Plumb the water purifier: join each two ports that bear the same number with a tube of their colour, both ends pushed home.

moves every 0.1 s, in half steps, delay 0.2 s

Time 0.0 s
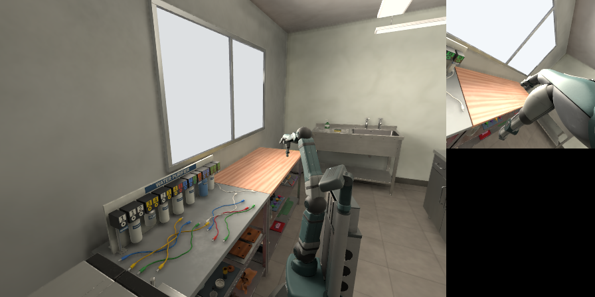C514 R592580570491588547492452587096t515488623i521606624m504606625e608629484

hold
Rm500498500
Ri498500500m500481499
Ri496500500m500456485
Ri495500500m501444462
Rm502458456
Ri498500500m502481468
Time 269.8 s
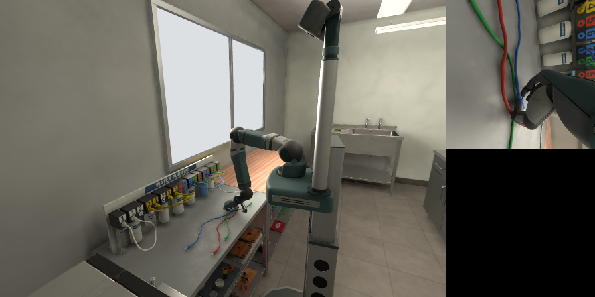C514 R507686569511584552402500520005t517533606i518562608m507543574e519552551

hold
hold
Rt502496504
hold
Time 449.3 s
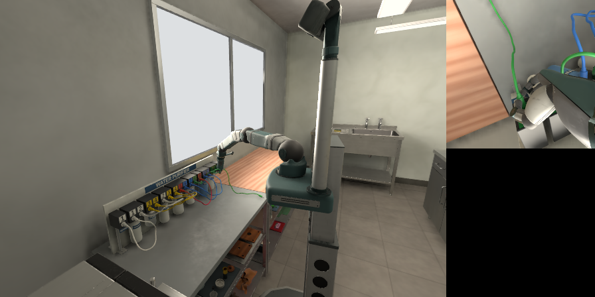C514 R488643662491554584479581446004t520534606i518561608m506545563e535556563

R496490485500498500500t498492501i499505500
R497484477t498497500m500500506
R500478464500498500500m500500506
R507476457
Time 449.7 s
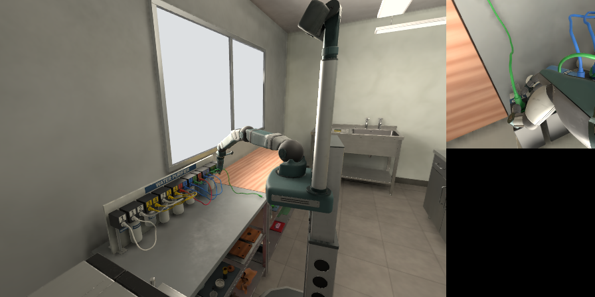C514 R487641660490554584480582446017t518524607i517569608m506544569e534551562

R507478464498506504500
R507484479498516507500m500500501
R507490489497528512500
R511488491498536517500
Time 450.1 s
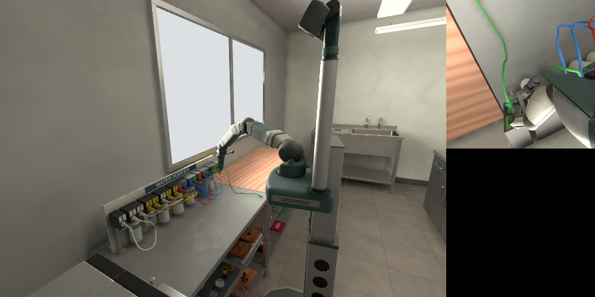C514 R488637653492554584477581446017t517525607i517569608m506544573e535541560

R517488487496544521500
R522486486494552525500
R523488484494556528500
R526490485495558529500
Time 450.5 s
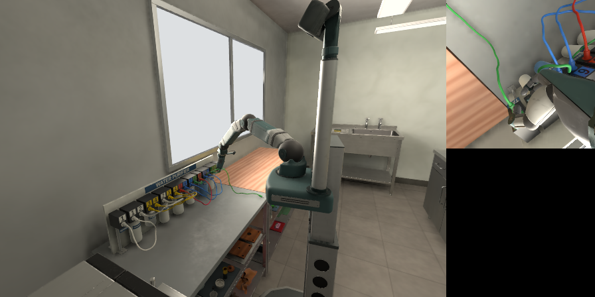C514 R492634651510556582449574455017t517525607i517569608m506544574e536534558

R526490485494558532500
R528492484494558532500
R529492485493558533500
R531494484493558533500
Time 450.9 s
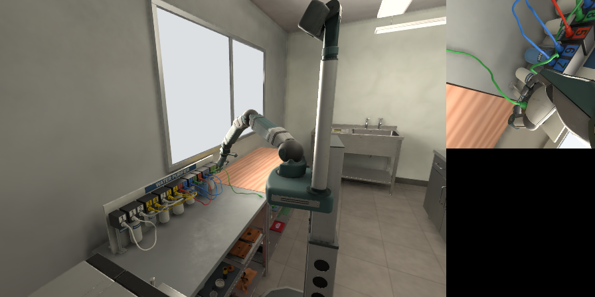C514 R498633647528564572421558480017t517525607i517569608m506544574e539527557

R531496484491558535500
R531496484493556536500
R532498486493556536500
R535498486494556538500
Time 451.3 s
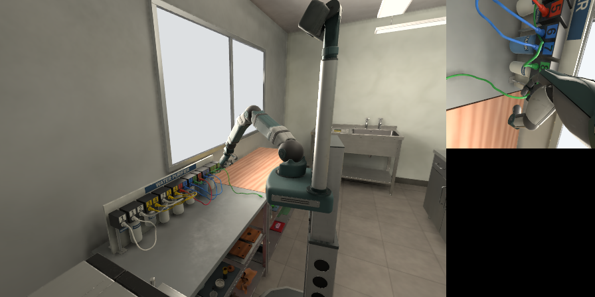C514 R505632643537575554408536513017t517525607i517569608m506544574e542522556

R535500483494554538500
R537504482494554538500
R537506482492554539500
R539508482493554541500
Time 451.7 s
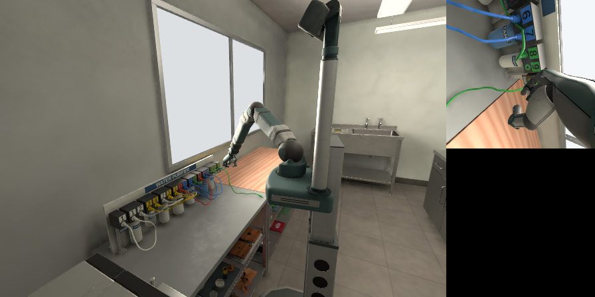C514 R512633639533587537413513547017t517525607i517569608m506544574e547517555

R541510481493554541500
R541512478493552541500
R543516477495552542500
R546520475496552544500
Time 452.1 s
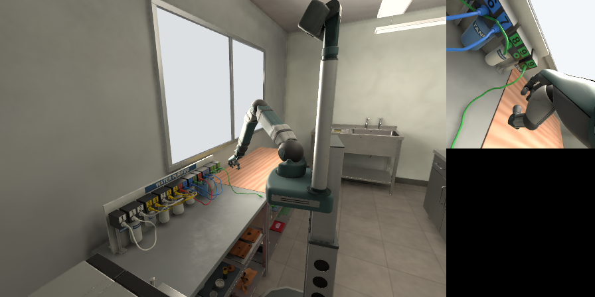C514 R519635634517596523436493576017t517525607i517569608m506544574e551514554

R548524473496550544500
R548528470496550544500
R551534468496550544500
R556542464497550545500
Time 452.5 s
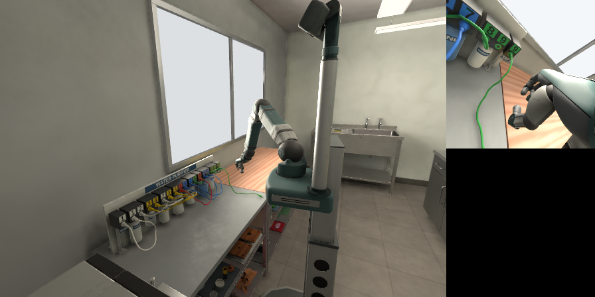C514 R526639630497598518466482592017t517525607i517569608m506544574e554514556

R562550459497550545500
R566560454498548547500
R573570451500548546500
R578578447501548544500
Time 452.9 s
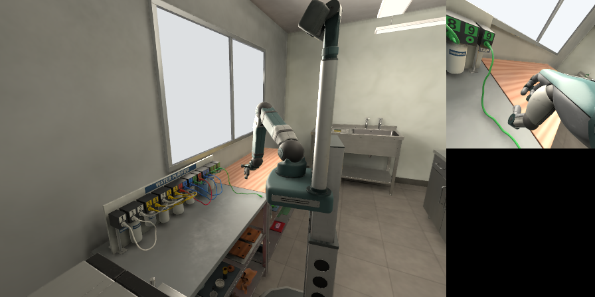C514 R538649621469592522512480597017t517525607i517569608m506544574e559522562

R578582450503548546500
R573580457503548546500
R557570466502540542500
R540558477504532535500
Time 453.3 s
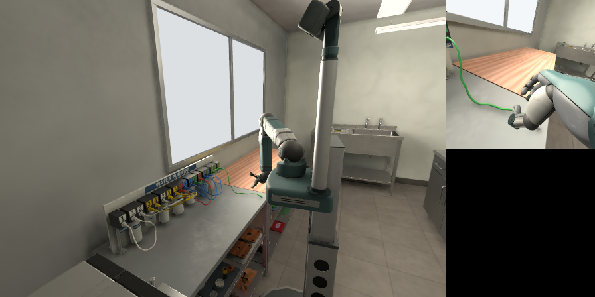C514 R553665611451579537548489587017t517525607i517569608m506544574e566541571

R523542490504522528500
R512532496502514519500
R506516498502508509500
R503506498
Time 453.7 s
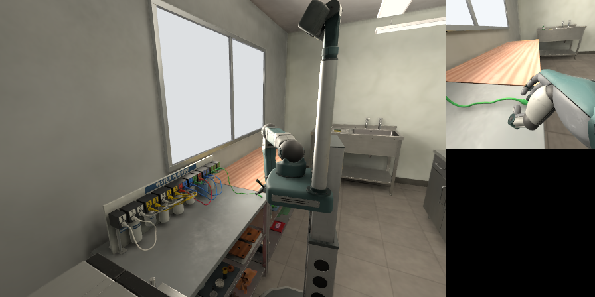C514 R558674609443567548564499577017t517525607i517569608m506544574e570554574

hold
R501500502500500500500
R501500504t500504500i500496500
R508502517500502500500t500506498i500495498
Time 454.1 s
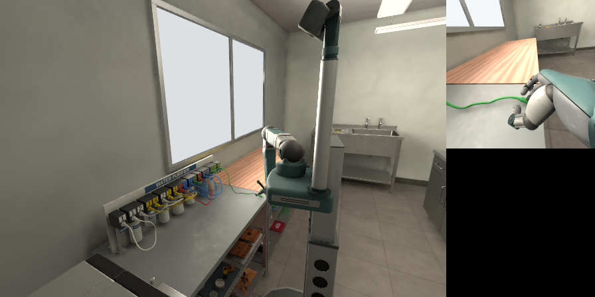C514 R558675608443566549565500576017t517525607i517569608m506544574e570556574

R516508531500504500500t500504500i500497500
R520526535500506500500t500506498i501494498m500500499
R519544531t500500501i500500501m500500501
R512550519t501503498i501495498m500500499
